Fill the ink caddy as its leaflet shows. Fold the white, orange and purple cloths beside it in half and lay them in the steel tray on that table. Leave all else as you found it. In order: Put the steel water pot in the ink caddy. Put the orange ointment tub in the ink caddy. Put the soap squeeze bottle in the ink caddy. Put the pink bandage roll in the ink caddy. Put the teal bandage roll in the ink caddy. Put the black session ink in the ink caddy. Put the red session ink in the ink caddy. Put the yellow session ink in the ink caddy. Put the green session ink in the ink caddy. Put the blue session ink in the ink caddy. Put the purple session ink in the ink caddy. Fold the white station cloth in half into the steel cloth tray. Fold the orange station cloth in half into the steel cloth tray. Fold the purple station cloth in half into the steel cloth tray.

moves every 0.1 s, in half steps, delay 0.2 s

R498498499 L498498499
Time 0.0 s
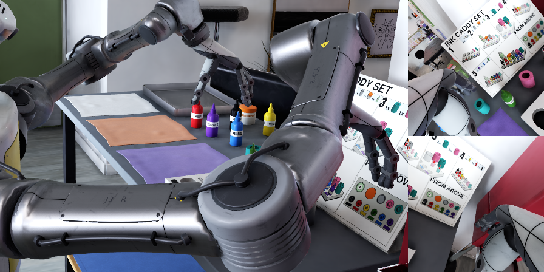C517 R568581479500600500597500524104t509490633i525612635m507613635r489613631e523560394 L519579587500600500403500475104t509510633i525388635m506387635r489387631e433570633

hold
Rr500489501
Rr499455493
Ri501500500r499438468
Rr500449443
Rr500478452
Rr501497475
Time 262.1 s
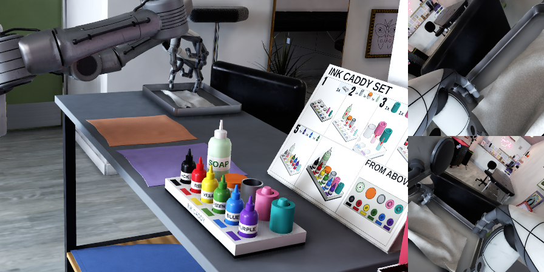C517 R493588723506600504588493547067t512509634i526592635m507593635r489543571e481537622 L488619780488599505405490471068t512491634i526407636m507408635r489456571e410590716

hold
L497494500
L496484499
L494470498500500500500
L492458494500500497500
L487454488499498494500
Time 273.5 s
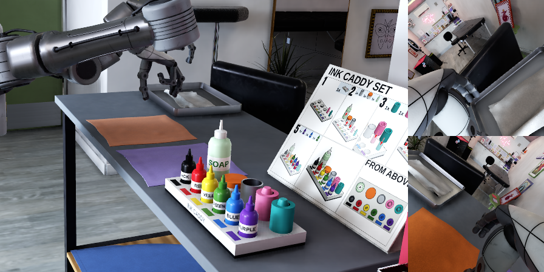C517 R477595654505600503587494549068t512509633i526592635m507593635r489544571e488533562 L482593775505600502407505464068t512491634i526407636m507408635r489456571e409593714

R487500465
R490500477
R491498486499500502500
R495498494
R497498498
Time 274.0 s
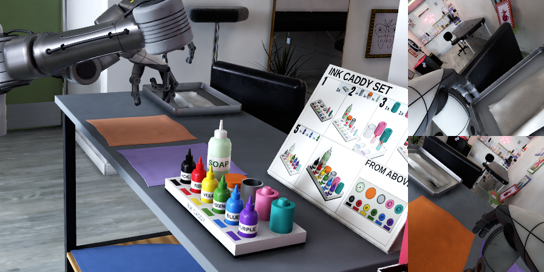C517 R473596643504600503588495548068t512509633i526592635m507593635r489544571e485533551 L482593775505600502407505464068t512491634i526407636m507408635r489456571e409593714

hold
hold
L497494500
L498482499500498497500
L501458496503496492500e498492509
L503430490505492486500e495490516
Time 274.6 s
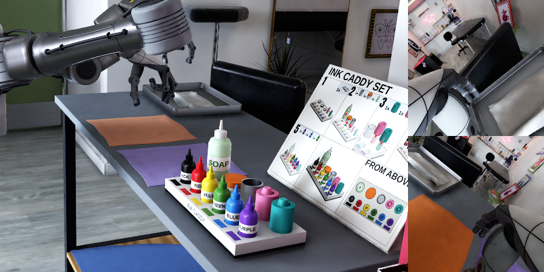C517 R473596642503600502588496548068t512509633i526592635m507593635r489544571e484533550 L482593775505600502407505464068t512491634i526407636m507408635r489456571e410592715

L504404481506490482500e491486526
L505384466504490478500e489480532
L507374445504492475500e485478539
Re499496504 L507374420505496474500e483478542
L508384393504500475500e479474544
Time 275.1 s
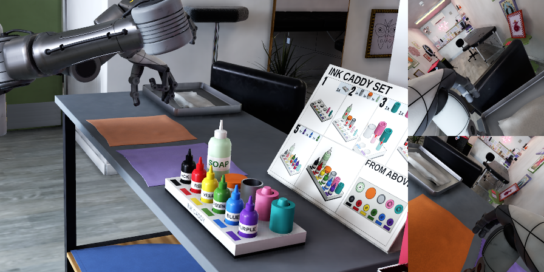C517 R473596642503600502588496548068t512509633i526592635m507593635r489544571e484533550 L484574772517598507411518458068t512491634i526407636m507408635r489456571e408590719

L506408369502504481500e474472548
L503444347498508489500e470474550
L497484335498512496500e470470550
L486508326497514500500e467462550
L470526324496516502500e464454551
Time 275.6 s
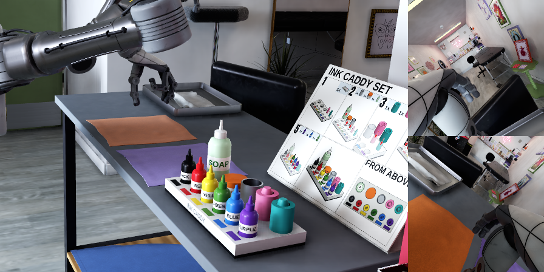C517 R473596642503600502588496548068t512509633i526592635m507593635r489544571e484532550 L488548738534593511416536460068t512491634i526407636m507408635r489456571e401582733

L454552332495514506500e464446548
L440584354493512512500e465446543
L427612385492508521500e461450541
L418624416491504528500e462452537
L412622444493498530500e465458533
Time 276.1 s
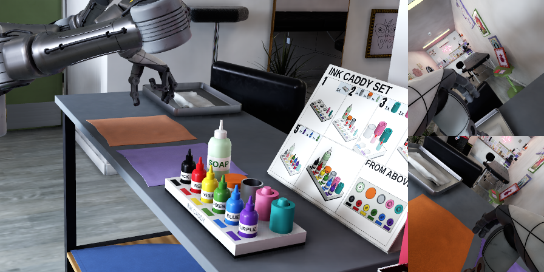C517 R473596642503600502588496548068t512509633i526592635m507593635r489544571e484532550 L480559700532594508411533468068t512491634i526407636m507408635r489456571e394571742

L411614465493494530500e466464529
L419592481494494525500e469474524
L434570491494494521500e476480519
L454546498496494515500e483486512
L476522499498496509500e492490507
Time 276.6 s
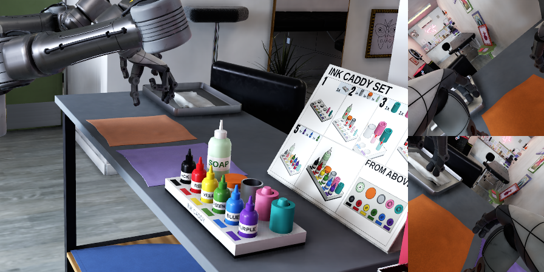C517 R473596642503600502588496548068t512509633i526592635m507593635r489544571e484532550 L457591685509600502407509464068t512491634i526407636m507408635r489456571e384560751

L490506500
hold
hold
hold
hold
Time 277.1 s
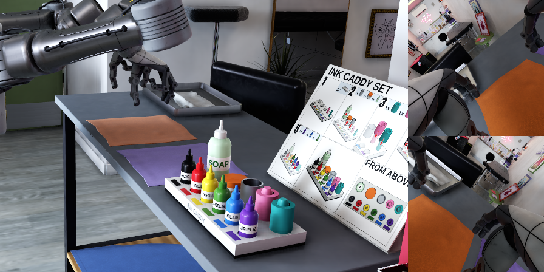C517 R473596642503600502588496548068t512509633i526592635m507593635r489544571e484532551 L452596685504600501408504461068t512491634i526407636m507408635r489456571e383559751

hold
L496498502
hold
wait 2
R497506500 L497506500
R497516500 L497516500
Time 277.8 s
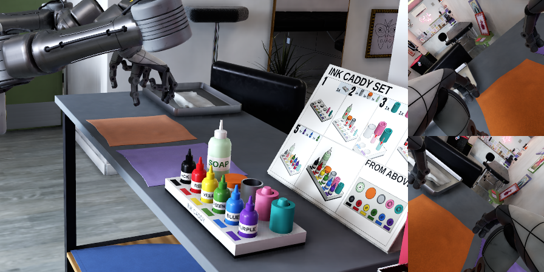C517 R473596642503600502588496548068t512509633i526592635m507593635r489544571e484532551 L452596685503600501408504461068t512491634i526407636m507408635r489456571e383559752

R500528500 L499528502
R502538501 L500538503499500502500
R502544501 L500544503
R500544500499500502500 L500544503
R500544500 L500544503
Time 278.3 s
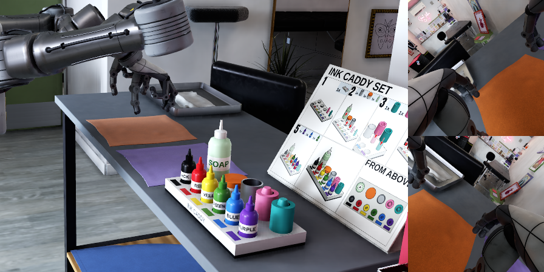C517 R473604642503600502588496548068t512509633i526592635m507593635r489544571e486536552 L452604685502600501408502461068t512491634i526407636m507408635r489456571e382565752

R500542500 L499544502
R499544502 L499544502
R500542500 L499544502500500500500
R500538500 L499540502
R497532500 L497532500
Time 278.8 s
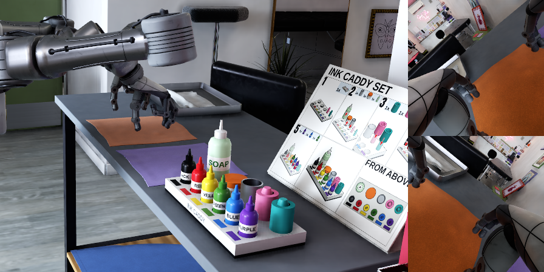C517 R474615642502600501588498548068t512509633i526592635m507593635r489544571e488541554 L453614686502600501408503461068t512491634i526407636m507408635r489456571e382572752

R497522500 L497522500e497508500
R497514500 L497514500e495506504
L497506500
L497502500
Rt500500501
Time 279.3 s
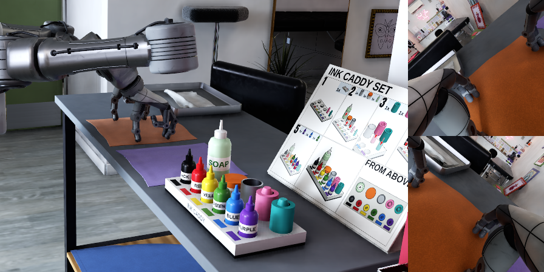C517 R474621642502600501588498548067t512509633i526592635m507593635r489544571e490545556 L453621686502600501408502461067t512491634i526407636m507408635r489456571e381577752

L499502502500500500500t500500499
hold
R497502500t500502500i500498500m500498500 Li500501500m500502500
R500502500t501505500i500495500m500495500 L499500502t501496500i500505500m500505500
R502502501t501508500i500492500m500492500 L500500503t501492501i500508500m500508500
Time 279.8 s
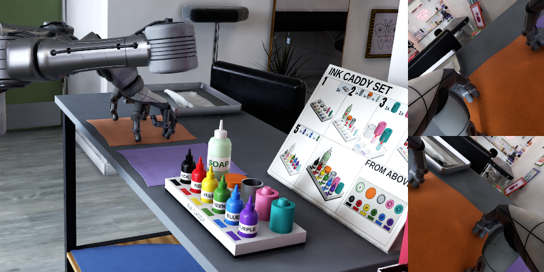C517 R474621642502600501588498548067t512509634i526592635m507593635r489544571e490545556 L453621686502600501408502462068t512491633i526407636m507408635r489456571e381577752

R503502502t502511500i500490500m500490500 L504500505t502489501i500510500m500511500
R506502502t500499500i500490500m500489500 L504500505501500498500t502488501i500510500m500512500
R508502503t500499500i500490500m500489500 L505500506t502489500i500511500m500511500
R508502503502500497500t501517499i499494499m499494498r500500499 L505502506t500501500i500506500m500505500
R506502502t503536494i499488497m499489495r500500497 L505502506t500499500i500502500
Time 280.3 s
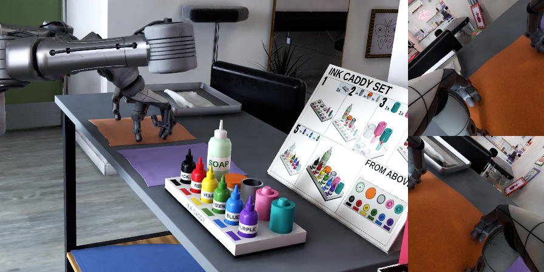C517 R475621643501600501588498548054t511507634i526577636m507578636r489544571e490545556 L454621687502600501408502462046t513484635i526423636m507423636r489456571e381577752

R507502500t505551488i498484495m499485493 L504502505t501482497i499508498m500508497r500500499
R508502503t504543486i498482495m500483494r500500497 L504502505500500497500t503465491i498515495m499515494r500500497
R505498504500500497500t497485505i501508503m501507505r500500503 L505502506t505453485i498520493m499519492r500500497
Rt496479509i502510504m501511507 Lt503469488i498515495m499515495r500500497
Rt496481507i502509503m500511505 Lt496519507i502486505m501486506r500500503
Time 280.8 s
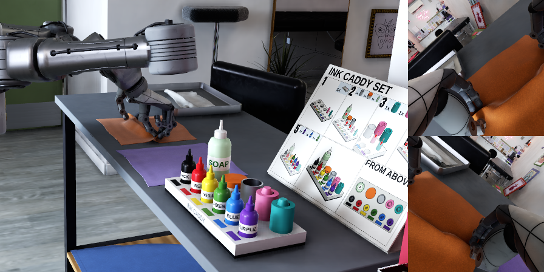C517 R477622644503600502588497548000t519548627i524563633m507562630r489544568e490546555 L456622688503600501408503461000t518455628i524439631m506439630r489456569e380577752

Rt497486503i501504501m500504501 L497496500501500498500t496523507i502485504m502482507
Rt497486502 L497498500t496523506i502485503m502483505
Rt497485502 Lt498510502i500495501m500496501
Rt497485502 Lt499507501i500501500
R497498500t497485503 L497498500i500503500m500502500
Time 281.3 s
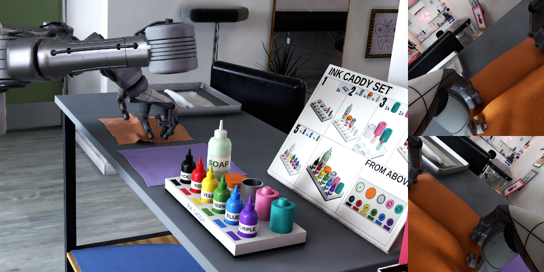C517 R477621644503600502588496548023t516534633i526573636m507573636r489544572e490545556 L456621688504600501408504461031t515471634i526424636m507424636r489456571e380577752

Lm500502499
Rt498487502
hold
Lt500502500
Rt499491500
R497498498t499492500
R497492498 Lt500501500
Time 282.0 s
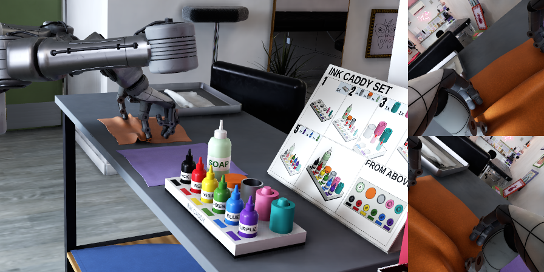C517 R477620644503600502588496548031t514526635i526573636m507574636r489544572e490545556 L456621688503600501408504461032t514475635i526426636m507426635r489456571e380577752

R496484499t499496500
R496480499t500502500 Lt500501500
R497480500t501507500 Lt500499500
R499484502t501508500
R497488500
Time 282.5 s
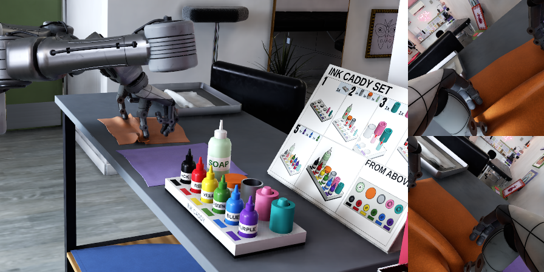C517 R477618644503600502588496548037t514520635i526573636m507574636r489544572e489543555 L456621688503600501408504461032t514474634i526426636m507426635r489456571e380577752

R497494500
Lt500499500
hold
Lt500498500
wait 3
Lt500498499
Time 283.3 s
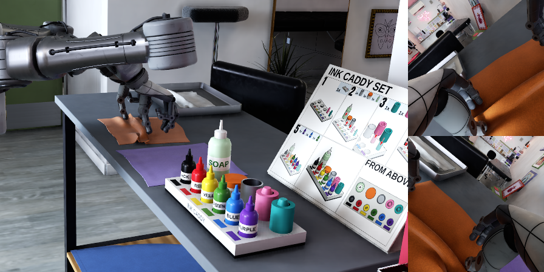C517 R477616644503600502588496548030t515527635i526573636m507574636r489544572e489543554 L456621688503600501408504461029t515472634i526426636m507426635r489456571e380577752

hold
R499498502
Lt500501500
R494498501i500501500m500501500
R488498496t499496500i500504500m500504500
R482498494t499493499i500508500m500507500
R476496489499500502500t499491499i500510500m500510500
R470496487t499491500i500509500m500509500
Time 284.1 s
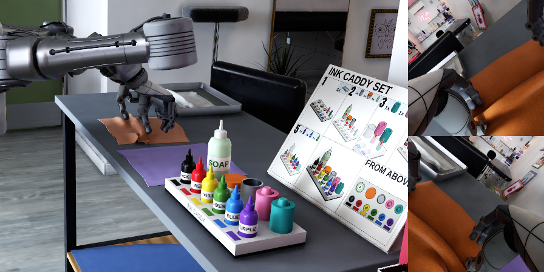C517 R477616644503600502588496548032t515526635i526575636m507575636r489544572e489543555 L456621688503600501408504461029t515472634i526426636m507426635r489456571e380577752

R470496487499500502500t499494500
R468498489499500502500
R471504488
R474512491499500502500
R484520495
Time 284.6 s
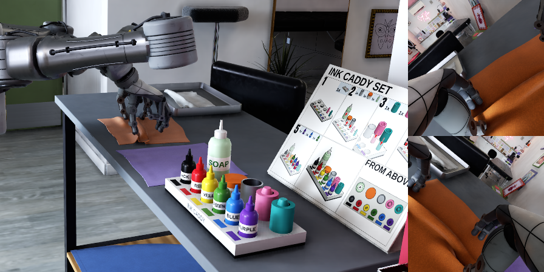C517 R469616640502600501588498548055t513515634i526586636m507587636r489544572e489543556 L456621688503600501408504461030t515472634i526426636m507426635r489456571e380577752

R494526498
R497524500
R497516500
R497506500
hold
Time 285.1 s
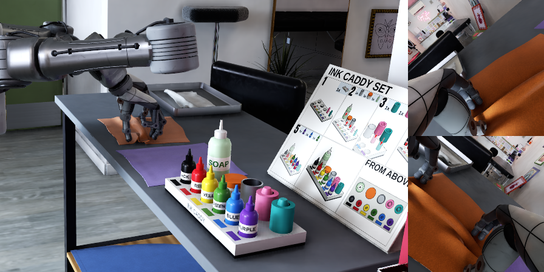C517 R467621639501600501588499548055t513515634i526586636m507587636r489544572e490546557 L456621688503600501408504461030t515472634i526426636m507426635r489456571e380577752

hold
Rt500499500i500501500m500501500 Lt500502500i500498499m500498500
Rt499496500i500504500m500505500 L497500498t499506500i500495499m500494500
Rt499491500i500509500m500510500 Lt499509500i500492500m500491500
Rt498486500i500513500m500514500 L496498499t498511500i500490500m500490500
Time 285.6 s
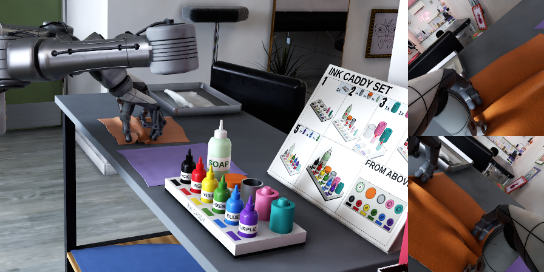C517 R467621639501600500588499548056t513515634i526587636m507587635r489544572e490546557 L456621688503600501408504461032t515473634i526425635m507425635r489456571e380577752

R497504500t497480499i499514499m500517499 L496498499t498515500i500489500m500490500
Rt496475498i500510500m499518499 Lt497517500i500490500m500490500
Rt496472496i500508500 L494500498t498515499
Rt497475493i500508499m500506500 L494500498t498511499
Ri500507499m500504501
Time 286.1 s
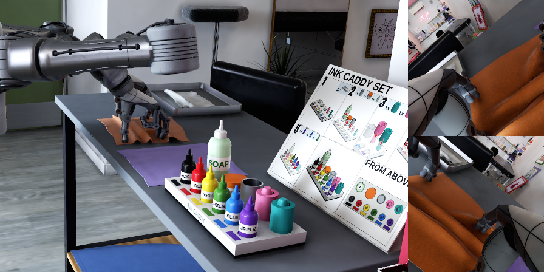C517 R467621640501600501588499548100t509491633i526606636m506610634r489544572e490546558 L455621688503600501408504461069t511493634i526409635m507408635r489456571e381577752

Rt500502501i500506499m500504501 L497500498t500502500
R499500502t501510504i500501500 Lt500497501
Rt501510504m500505500 Lt501495501
L496500499t501494501
Rt500502501m501505500 Lt501494500
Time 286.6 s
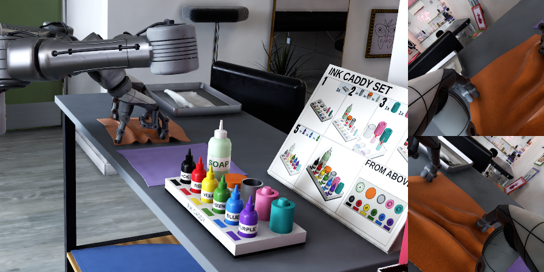C517 R467621640502600501588498548104t508488632i526613635m506611636r489544572e490546558 L455621687503600501408504462073t511496634i526408635m507407635r489456571e381577752

Rt500502501 L497500498t501494500
Rt500503501 Lt501494500
L498500499t501495500
Lt501495500
Rm501503499
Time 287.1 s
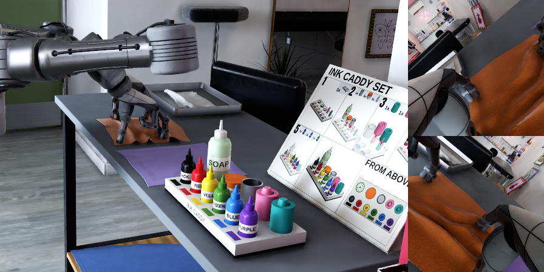C517 R467621640502600501588498548104t509489633i526613635m507613636r489544572e490546558 L454621687503600501408503462069t512492634i526408635m507407635r489456571e381577752

hold
Rt500503501
Lt501496501
Rm500501500
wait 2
R499496502m500500501 L497492500500500497500
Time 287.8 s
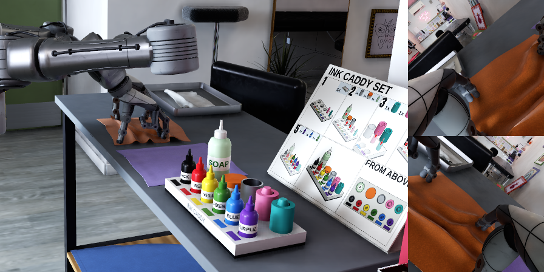C517 R467621640501600501588499548104t509489633i526613635m507614635r489544572e490546558 L454621687503600501408503461067t512491634i526408635m507407635r489456571e381577752

R499492502 L497484500501500496500t501496500
R499488502t500503501m500499500 L497478500t500499499
R496486499t500499500 L496478499502500497500t500502499
R496486499 L496480499502500497500t499503500
R497490500t500498499m500499500 L497484498
L498492499500500497500
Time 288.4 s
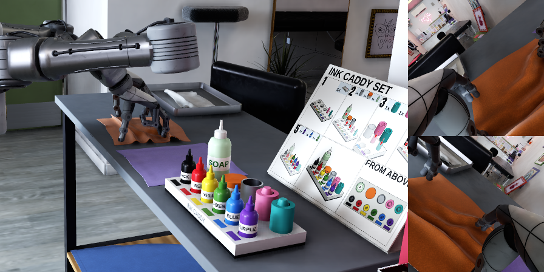C517 R467620640501600501588499548104t509492634i526613635m507614635r489544572e490545558 L454617687505600502408506462065t512488634i526408635m507407635r489456571e381575752

hold
hold
L497498500
hold
R500498503 L500498503 B499500500
R505498506 L505498506 B496500500
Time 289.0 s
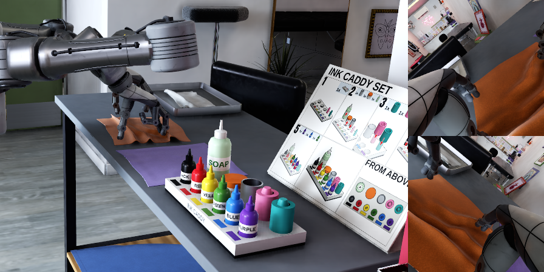C517 R467619640501600501588499548104t509490633i526613635m507613635r489544572e490545558 L454615687507600502408507462067t512490634i526408635m507407635r489456571e381575752

R508498509 L510498510 B492500500
R513498510 L512498511 B489500500
R516496512 L516498512 B488500500
R520498517 L521498516 B486500500
R523500520e501498508 L523498520 B485500500
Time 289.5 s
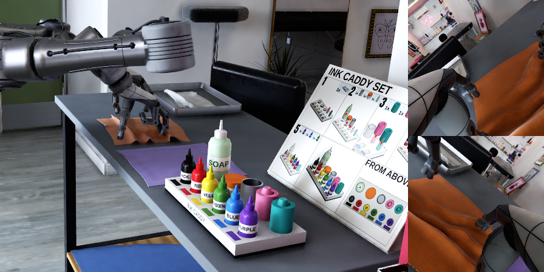C517 R467619640501600501588499548104t509490633i526613635m507613635r489544572e488545556 L454615687507600502408507462067t512490634i526408635m507407635r489456571e378575751

R521498518 L521498518 B485500500
R518496516 L518496516 B486500500
R516498515 L516498515e499494502 B487500500
R516498512 L515498514 B489500500
R511498508 L511498508 B492500500
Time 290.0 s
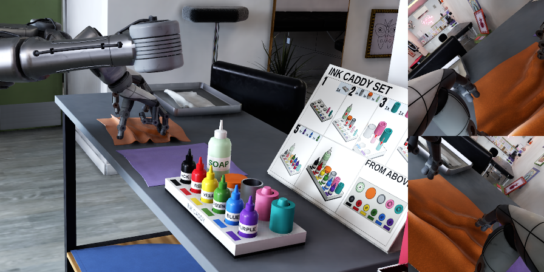C517 R467619640501600501588499548104t509490633i526613635m507613635r489544572e481544552 L454615687507600502408507462067t512490634i526408635m507407635r489456571e371574746

R505498506 L505500506 B495500500
hold
hold
hold
R496496502501500498500 L491498496501500498500
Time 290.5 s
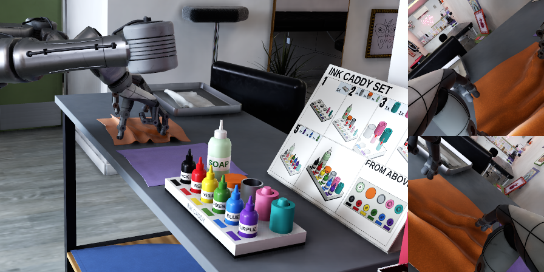C517 R467619640501600501588499548104t509490633i526613635m507613635r489544572e479545551 L454616687507600502408507462067t512490634i526408635m507407635r489456571e369573744

R495494504504502495500 L482496491501500496500
R492494507502502494500 L477496488501500496500
R492492507503502492500 L476496489501500496500
R494492508503502492500 L477498488504500495500
R492494507503502492500 L477500488504502495500
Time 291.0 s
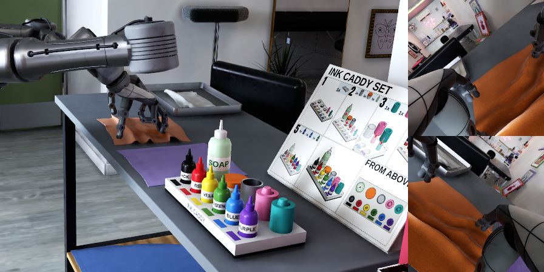C517 R466618641505600503588494547104t509490633i526613635m507613635r489544572e480545553 L451615685510599503408510462067t512490634i526408635m507407635r489456571e368574745

R494494505502502494500 L477504488501502496500
R492496507502502494500 L482508491500500497500
R494504505504500495500 L488516493501500498500
R495514504502500497500 L494520498
R497516500 L497518500
